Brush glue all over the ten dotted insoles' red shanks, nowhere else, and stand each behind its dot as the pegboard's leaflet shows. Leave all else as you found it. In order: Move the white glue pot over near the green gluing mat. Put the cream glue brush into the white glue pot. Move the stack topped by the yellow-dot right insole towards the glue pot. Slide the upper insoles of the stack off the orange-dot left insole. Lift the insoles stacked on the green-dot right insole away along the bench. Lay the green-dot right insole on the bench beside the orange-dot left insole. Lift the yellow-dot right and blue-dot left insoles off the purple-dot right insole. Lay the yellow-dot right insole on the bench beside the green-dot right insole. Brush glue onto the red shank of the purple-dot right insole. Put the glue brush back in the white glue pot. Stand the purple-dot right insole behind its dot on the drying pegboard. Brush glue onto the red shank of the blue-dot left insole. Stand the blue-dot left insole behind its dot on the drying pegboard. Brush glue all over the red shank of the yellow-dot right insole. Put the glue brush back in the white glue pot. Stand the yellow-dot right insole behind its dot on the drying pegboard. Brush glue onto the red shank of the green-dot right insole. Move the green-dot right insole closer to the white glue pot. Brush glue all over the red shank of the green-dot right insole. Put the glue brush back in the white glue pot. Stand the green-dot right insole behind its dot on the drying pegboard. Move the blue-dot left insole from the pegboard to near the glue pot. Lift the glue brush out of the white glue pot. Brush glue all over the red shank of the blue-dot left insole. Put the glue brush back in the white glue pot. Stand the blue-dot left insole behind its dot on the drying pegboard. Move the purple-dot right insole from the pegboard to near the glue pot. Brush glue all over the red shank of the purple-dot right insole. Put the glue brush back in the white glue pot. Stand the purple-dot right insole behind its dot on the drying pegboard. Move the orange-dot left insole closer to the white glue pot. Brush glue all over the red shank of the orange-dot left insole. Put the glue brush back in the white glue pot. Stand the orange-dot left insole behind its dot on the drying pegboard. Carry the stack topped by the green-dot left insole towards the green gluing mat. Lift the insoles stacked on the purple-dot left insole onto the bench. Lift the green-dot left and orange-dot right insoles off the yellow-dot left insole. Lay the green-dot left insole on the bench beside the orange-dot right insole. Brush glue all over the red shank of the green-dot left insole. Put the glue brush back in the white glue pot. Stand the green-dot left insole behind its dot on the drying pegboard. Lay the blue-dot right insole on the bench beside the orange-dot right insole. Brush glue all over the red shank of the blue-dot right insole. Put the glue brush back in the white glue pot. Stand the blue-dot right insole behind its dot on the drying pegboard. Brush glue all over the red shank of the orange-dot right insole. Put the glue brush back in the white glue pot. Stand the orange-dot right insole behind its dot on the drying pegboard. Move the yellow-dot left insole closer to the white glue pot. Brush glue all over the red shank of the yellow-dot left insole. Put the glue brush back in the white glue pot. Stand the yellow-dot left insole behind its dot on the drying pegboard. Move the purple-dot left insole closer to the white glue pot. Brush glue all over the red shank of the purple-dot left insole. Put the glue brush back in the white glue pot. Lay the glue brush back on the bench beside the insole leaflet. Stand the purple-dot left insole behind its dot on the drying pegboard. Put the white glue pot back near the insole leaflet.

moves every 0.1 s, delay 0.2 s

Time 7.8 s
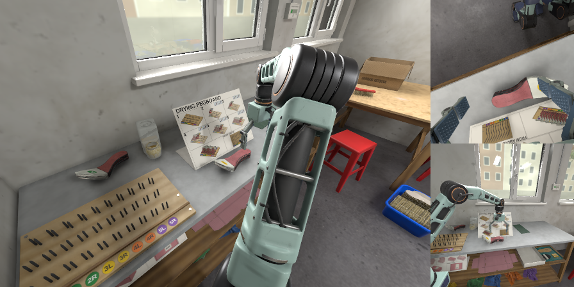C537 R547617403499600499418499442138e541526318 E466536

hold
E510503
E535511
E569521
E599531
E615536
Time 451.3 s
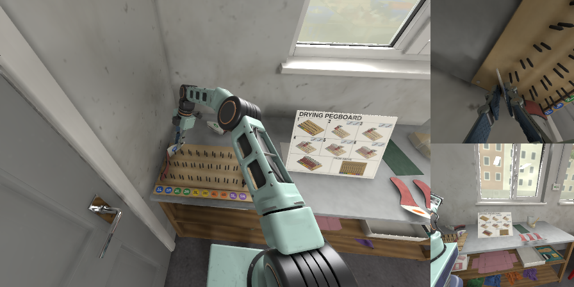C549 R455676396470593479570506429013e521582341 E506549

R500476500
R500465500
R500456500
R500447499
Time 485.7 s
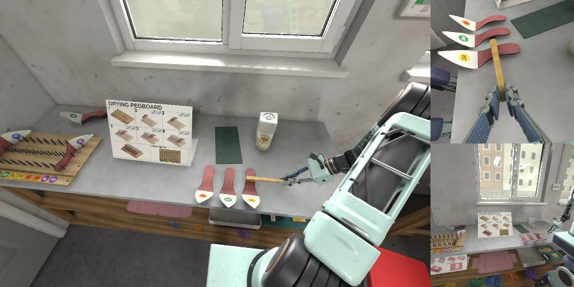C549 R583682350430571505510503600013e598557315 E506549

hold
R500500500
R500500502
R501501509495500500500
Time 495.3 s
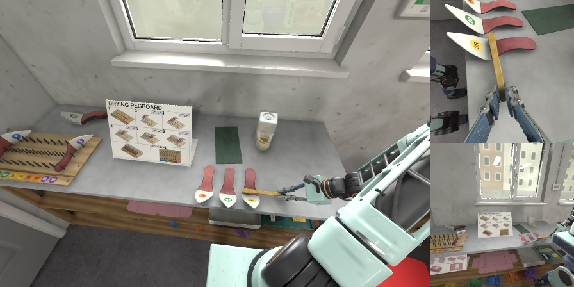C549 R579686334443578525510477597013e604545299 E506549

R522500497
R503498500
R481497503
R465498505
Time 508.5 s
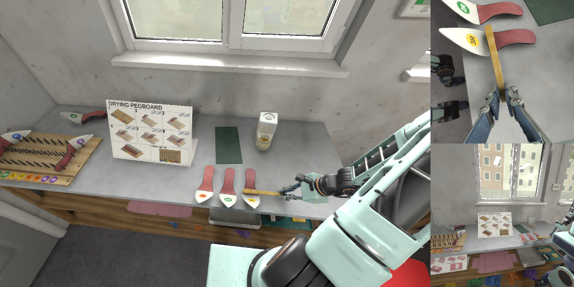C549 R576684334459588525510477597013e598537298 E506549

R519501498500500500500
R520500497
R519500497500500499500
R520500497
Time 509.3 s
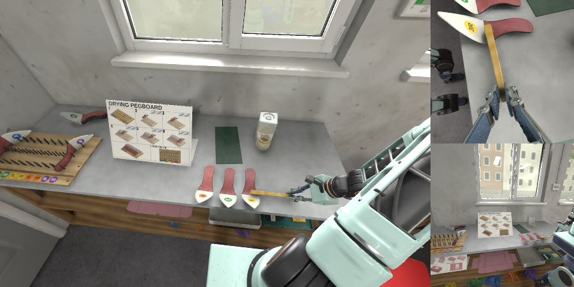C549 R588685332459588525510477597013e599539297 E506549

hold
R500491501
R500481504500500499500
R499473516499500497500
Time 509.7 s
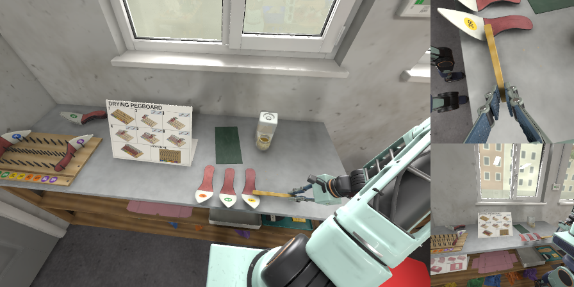C549 R589685332459588525510477597013e599539298 E506549

R498469530497499495500
R497467538495498493500
R497467540495498492500
R498468540496499492500
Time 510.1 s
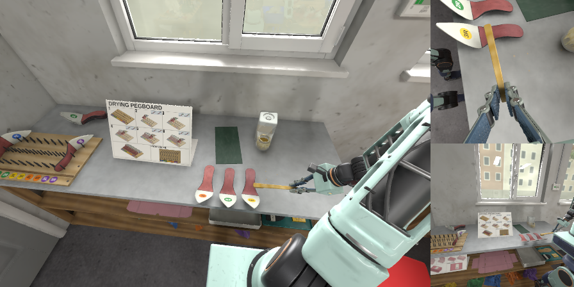C549 R589674339463590523508478597013e588530299 E506549

R498468540496499493500
R498467541496498493500
R498468541496498492500
R498468541495499492500
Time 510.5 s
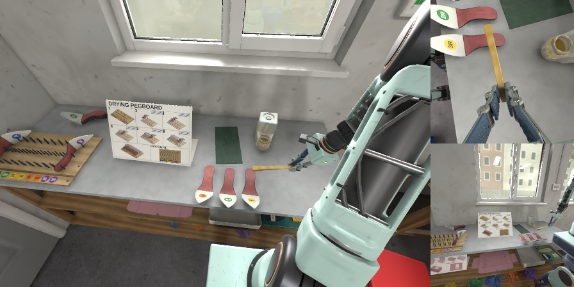C549 R587660357474595516504484599013e570524304 E506549

R498468540495499493500
R498469540496498493500
R498469540496498493500
R499468540496499492500
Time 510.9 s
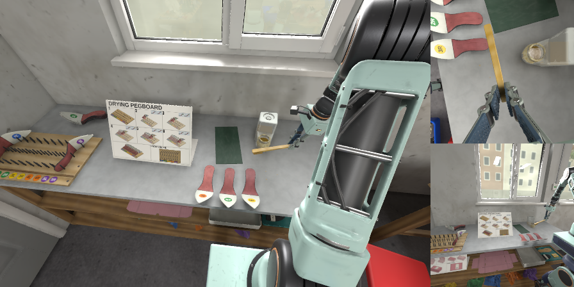C549 R586645375485599508499492600013e558524309 E506549

R499470538496499493500
R499477529497499495500
R499486519498499496500
R500493509
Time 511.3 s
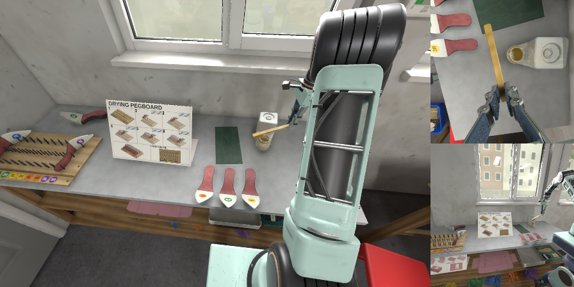C549 R585633390495600502497497600013e552530317 E506549

hold
hold
hold
hold
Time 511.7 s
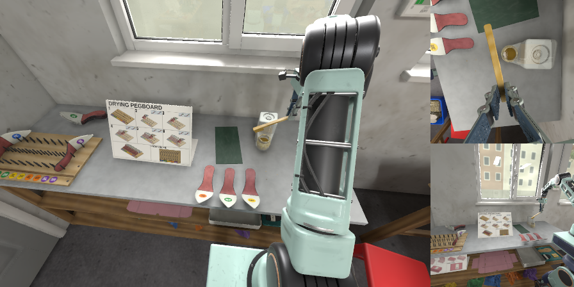C549 R585627398500600499495501600013e551533320 E506549

R499500503500500496500
R498499505500500491500
R496500507500500486500
R495499508501500483500
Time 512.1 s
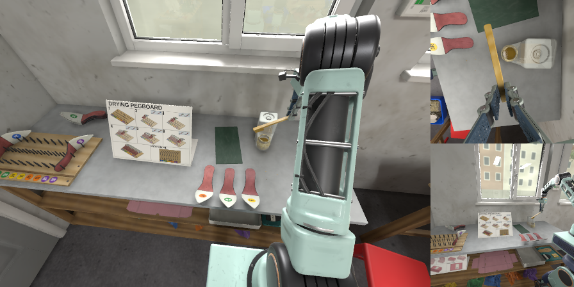C549 R585627398502600500495500600013e550533320 E506549

R495499509501500482500
R495499509501500482500
R496499509500500483500
R496498509500500483500
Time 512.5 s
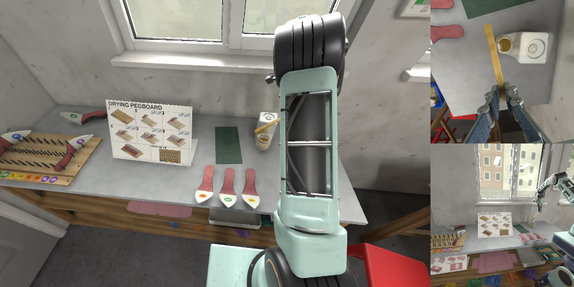C549 R583627401525597501495500600013e539533321 E506549

R496499509501500482500
R495499509501500482500
R495499509501500482500
R495500509501500483500
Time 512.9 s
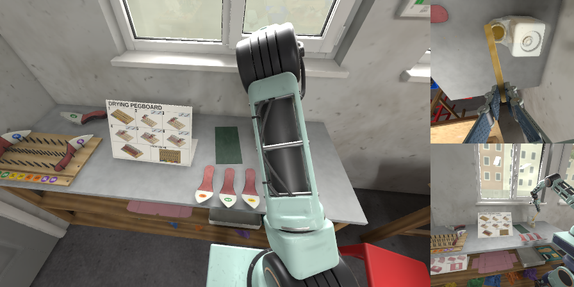C549 R581626405549587502495500600013e525538323 E506549

R495507506500500487500
R495514504500500492500
R497521502
R497524501500500500500
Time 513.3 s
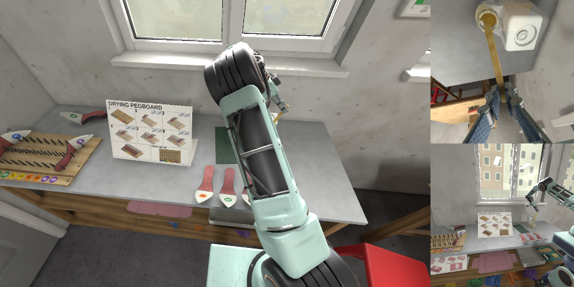C549 R579627409569573503496500600013e514547325 E506549

R499523500500500503500
R501521500500500506500
R503521500500500507500
R505520500500500507500
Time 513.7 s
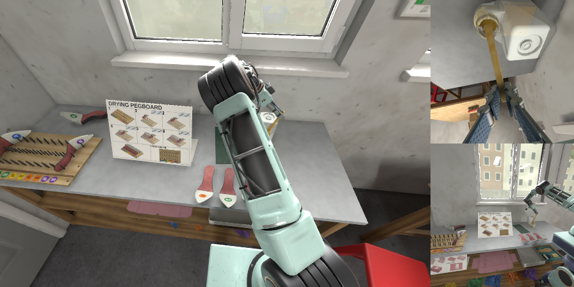C549 R578637409570571503496500600013e512553328 E506549

R505517500500500507500
R506513500500499508500
R508510500500499508500
R509509500500500508500
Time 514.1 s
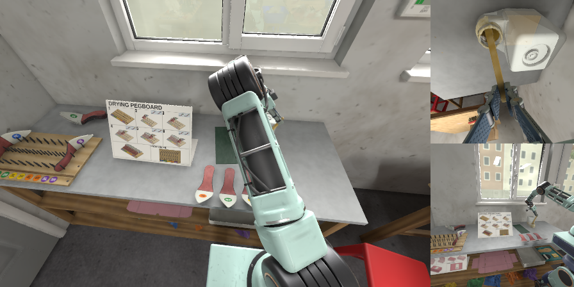C549 R580646409562578502496500600013e517553330 E506549

R509508500500500508500
R508508501500500508500
R508507501500500507500
R506506500500500505500
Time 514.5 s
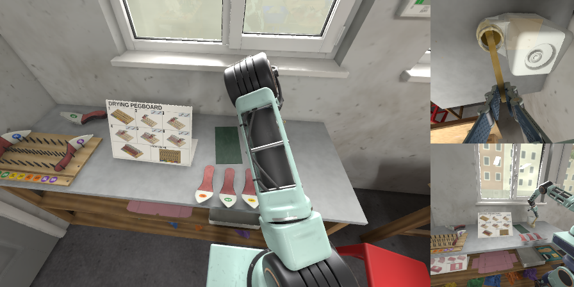C549 R583650409552585502496500600013e524552331 E506549

R504503500500500503500
R501501500500500501519
hold
hold
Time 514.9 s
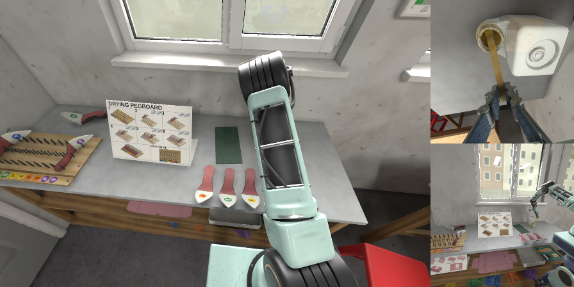C549 R586652409545589502496500600013e530551332 E506549

hold
hold
hold
hold
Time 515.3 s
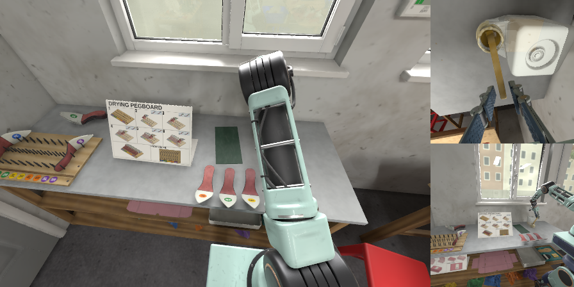C549 R586652409546589502496500600032e530551332 E506549

hold
R499499500
R496493500
R494487499500500501514
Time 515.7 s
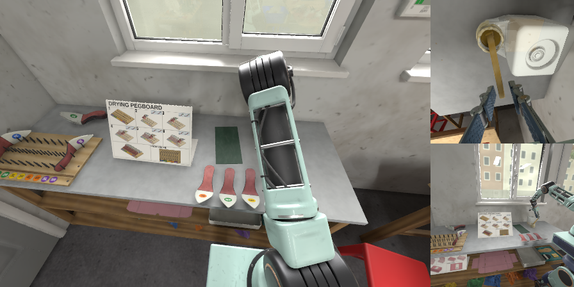C549 R586652409546589502496500600032e530551332 E506549

R495483499500500506500
R499483499500500513500
R508489499499500521500
R515496499499500527500
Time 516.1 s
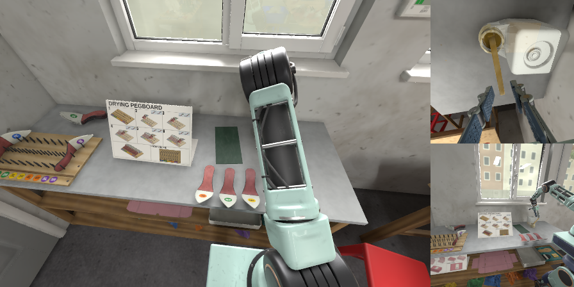C549 R584648409542591502496500600044e532548331 E506549

R518500500499500529500
R516500500499500528500
R512500500500499522500
R508499500501499514500
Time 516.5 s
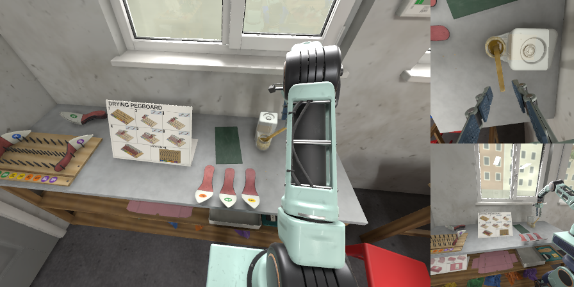C549 R589645409508600500496500600046e554548331 E506549

R503499500501500507500
R501500500
hold
hold
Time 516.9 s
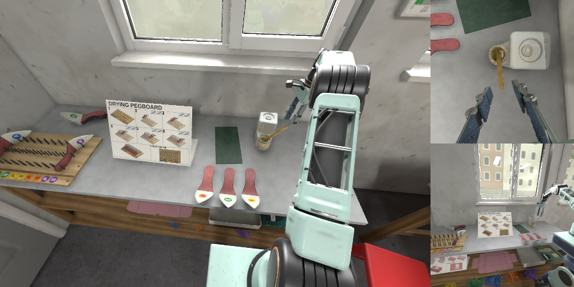C549 R592644409485599500495499600046e568555331 E506549

hold
hold
hold
hold
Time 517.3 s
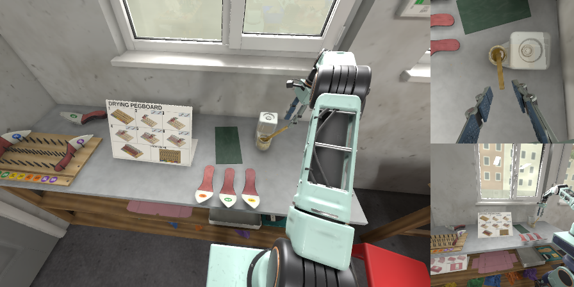C549 R592644409484599500495499600046e568555331 E506549

hold
hold
hold
hold
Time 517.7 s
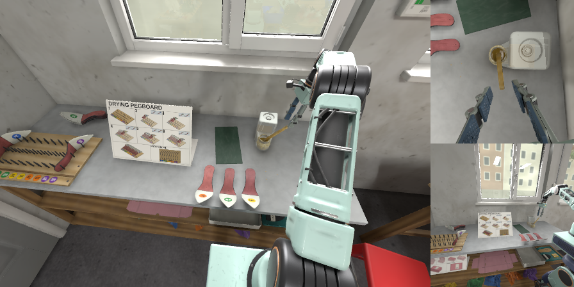C549 R592644409484599500495499600046e568555331 E506549

hold
hold
R499504500498503500490
R498508500497506500500
